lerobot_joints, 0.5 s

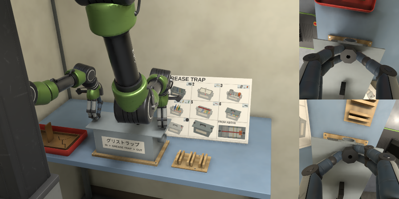R joints -6 14 75 9 -52 166, 604 -157 161, -5 -1 -100, -95 -29 6, 22, tips 0 -20 144, 12 18 145, -12 20 146. L joints -8 14 75 -9 -52 -166, 604 160 163, -5 1 -100, 100 5 -5, 22, tips 0 20 144, 12 -18 145, -12 -20 146. Torso joints 831. Base. Camera -538 -538 831, 85 32 -42, 33 -94 -6
{"right_j1.pos": -5.7, "right_j2.pos": 13.8, "right_j3.pos": 74.5, "right_j4.pos": 8.6, "right_j5.pos": -52.2, "right_j6.pos": 165.8, "right_grip.pos": 17, "right_thumb_x.pos": 0.0, "right_thumb_y.pos": -19.9, "right_thumb_z.pos": 143.7, "right_index_x.pos": 11.5, "right_index_y.pos": 18.4, "right_index_z.pos": 145.2, "right_middle_x.pos": -11.5, "right_middle_y.pos": 19.9, "right_middle_z.pos": 145.7, "left_j1.pos": -8.1, "left_j2.pos": 13.5, "left_j3.pos": 75.1, "left_j4.pos": -9.1, "left_j5.pos": -52.1, "left_j6.pos": -165.9, "left_grip.pos": 17, "left_thumb_x.pos": 0.0, "left_thumb_y.pos": 20.2, "left_thumb_z.pos": 143.5, "left_index_x.pos": 11.5, "left_index_y.pos": -18.2, "left_index_z.pos": 145.4, "left_middle_x.pos": -11.5, "left_middle_y.pos": -19.5, "left_middle_z.pos": 145.8, "t1.pos": 830.8, "forward.pos": 0.0, "left.pos": 0.0, "turn_left.pos": 0.0}

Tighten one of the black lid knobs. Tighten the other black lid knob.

{"right_j1.pos": -4.2, "right_j2.pos": 14.1, "right_j3.pos": 74.4, "right_j4.pos": 18.1, "right_j5.pos": -55.3, "right_j6.pos": 149.2, "right_grip.pos": 22, "right_thumb_x.pos": 0.0, "right_thumb_y.pos": -23.5, "right_thumb_z.pos": 144.0, "right_index_x.pos": 11.5, "right_index_y.pos": 22.1, "right_index_z.pos": 145.5, "right_middle_x.pos": -11.5, "right_middle_y.pos": 23.5, "right_middle_z.pos": 146.0, "left_j1.pos": -9.2, "left_j2.pos": 14.3, "left_j3.pos": 74.2, "left_j4.pos": -17.5, "left_j5.pos": -55.1, "left_j6.pos": -150.0, "left_grip.pos": 22, "left_thumb_x.pos": 0.0, "left_thumb_y.pos": 24.3, "left_thumb_z.pos": 143.9, "left_index_x.pos": 11.5, "left_index_y.pos": -20.4, "left_index_z.pos": 145.5, "left_middle_x.pos": -11.5, "left_middle_y.pos": -22.7, "left_middle_z.pos": 146.3, "t1.pos": 831.0, "forward.pos": 0.1, "left.pos": 0.2, "turn_left.pos": 0.0}
